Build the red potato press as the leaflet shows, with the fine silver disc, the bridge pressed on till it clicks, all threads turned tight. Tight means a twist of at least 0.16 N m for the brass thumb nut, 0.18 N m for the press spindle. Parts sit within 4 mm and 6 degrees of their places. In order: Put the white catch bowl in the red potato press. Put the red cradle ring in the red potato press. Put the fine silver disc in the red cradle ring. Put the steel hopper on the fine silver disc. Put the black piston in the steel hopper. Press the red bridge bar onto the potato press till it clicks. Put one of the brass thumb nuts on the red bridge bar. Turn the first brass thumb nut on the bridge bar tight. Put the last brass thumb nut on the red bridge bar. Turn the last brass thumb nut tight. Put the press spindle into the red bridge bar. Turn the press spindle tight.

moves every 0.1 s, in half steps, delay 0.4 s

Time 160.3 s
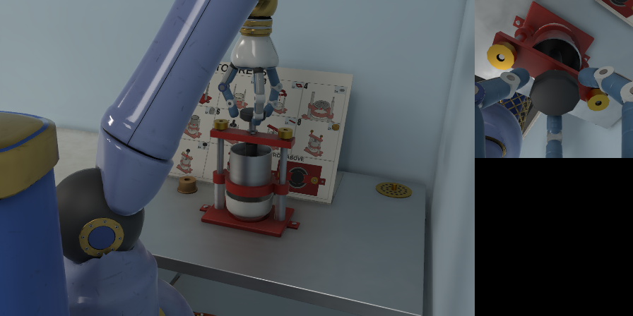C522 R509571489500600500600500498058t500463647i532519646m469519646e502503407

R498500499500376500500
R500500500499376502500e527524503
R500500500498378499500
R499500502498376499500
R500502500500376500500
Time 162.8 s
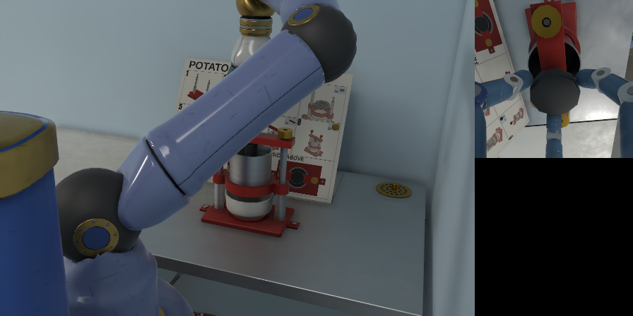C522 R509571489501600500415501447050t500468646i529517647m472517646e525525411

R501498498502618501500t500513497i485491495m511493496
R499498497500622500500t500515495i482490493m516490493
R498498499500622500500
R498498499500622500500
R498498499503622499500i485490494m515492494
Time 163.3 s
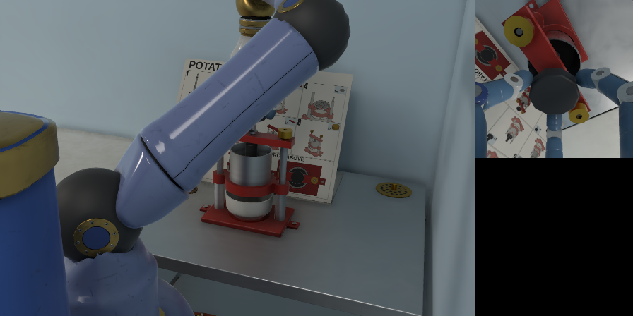C522 R509571489500600500400500506047t500468647i528516647m474515646e521518408

R497498501503622499500m516492494
R497498501502622501500
R497498501502622501500
R497498501500622500500
R497498501500622500500
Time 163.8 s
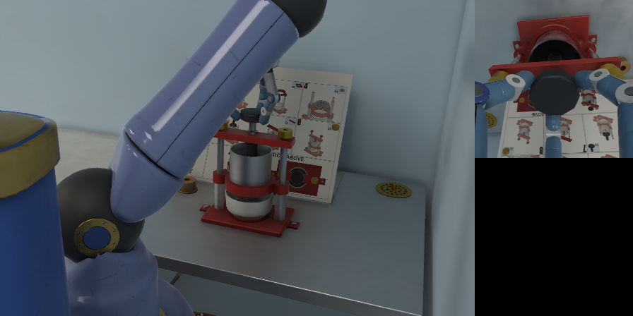C522 R509571489501600500460500592045t500469646i527516646m474514646e511509407

R497498501501622498500
R497498501503622499500
R497500503503620499500
R497500503501616498500e466484507
R497498503500598500500
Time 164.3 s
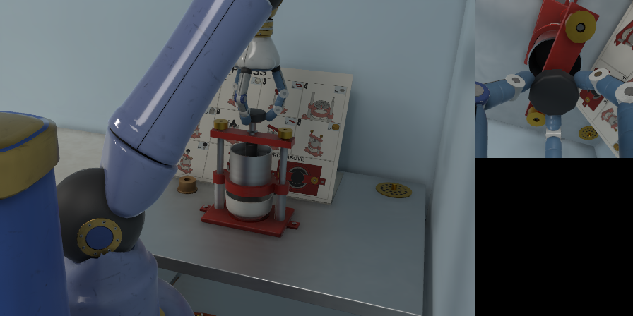C522 R509571488500600499564500577045t500469646i527516646m474515646e502503408

R498498504500578500500e491496500
R499498502503566499500i486488494
R499498502501562498500
R499498502501562498500e504502500
R499498502500562500500
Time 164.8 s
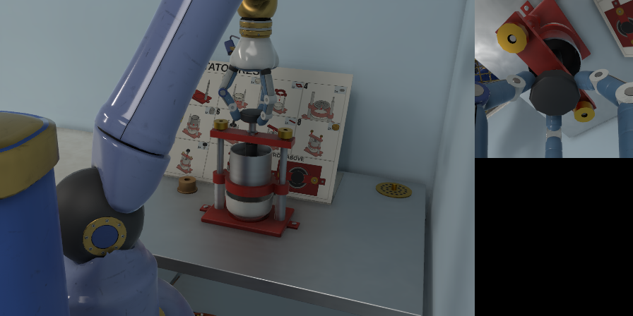C522 R509571488500600500599500483045t500470646i527517646m474515646e496500409

R499498502502562501500e504502500
R499498502500562500500
R501498503501562498500
R501498503501562498500i483490493m514489493
R501498503500562500500
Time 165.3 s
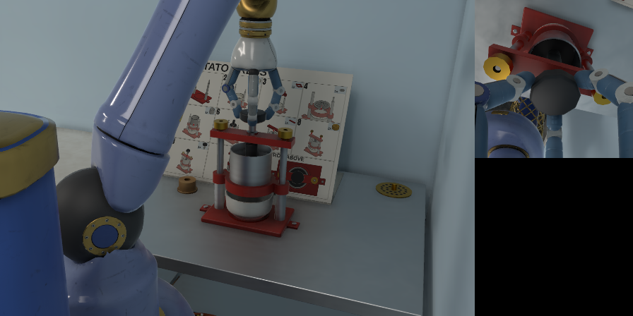C522 R509571488500600500574500433045t500470646i528516647m475516646e496500409

R501498503500560500500i480495493m511484493
R500498500500548500500
R500500500500500500500t500512496i479498493m510480493
hold
hold
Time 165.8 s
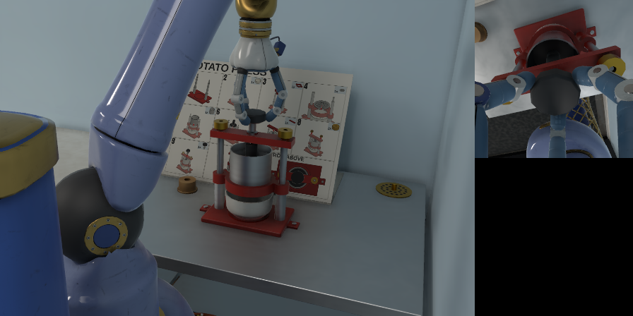C522 R509571489500600500533500405045t500471646i530511646m478520646e494499410

Ri482497494m512482493
hold
Rt500511496i483496494m513484493
Rt500505499i491499498m506493498
R498498499t500499500i501500500m500500501
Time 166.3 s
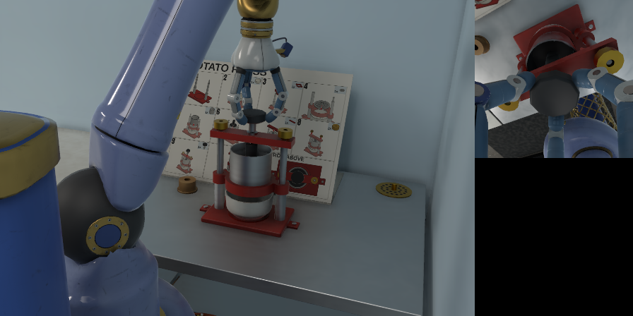C522 R509571489500600500528500404045t500470646i528513646m475518646e494499409

R498482499m499500500
R498462499t500498500i501501500m498500500
R495444491t500498500i501501500
R490438478t500496500i503503500m496502500
R481440459t500490500i507506500m491504500
R470452439t500485500i511509500m487505500
R468464433m489504500e426466449
R472476444
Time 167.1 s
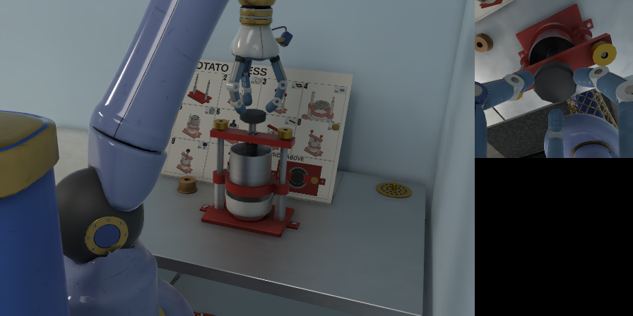C522 R508561487500600500528500404051t500467646i530515647m472519647e491497407

R484486467
R495496487
Rm499500500
hold
hold
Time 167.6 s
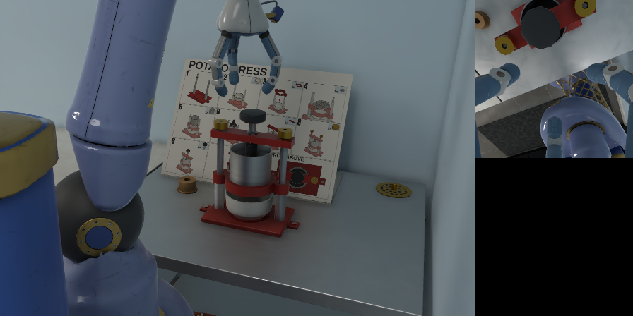C522 R501553473501600501528500404079t500452646i541523647m459524647e476490396

hold
hold
hold
hold
hold
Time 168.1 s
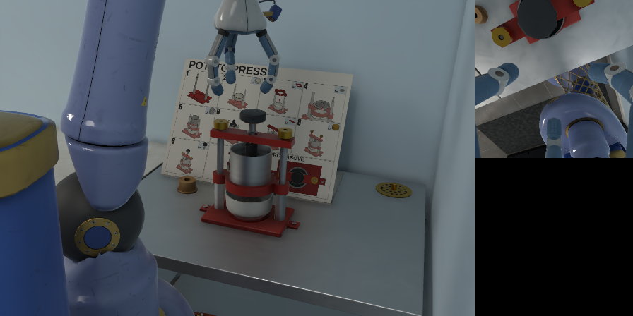C522 R501553473500600500528500404079t500452646i541524647m459524647e476490396

hold
hold
hold
hold
hold
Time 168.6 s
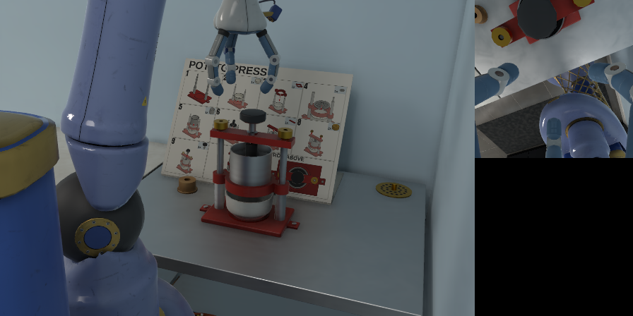C522 R501553473500600500528500404079t500452646i541524647m459524647e476490396

done
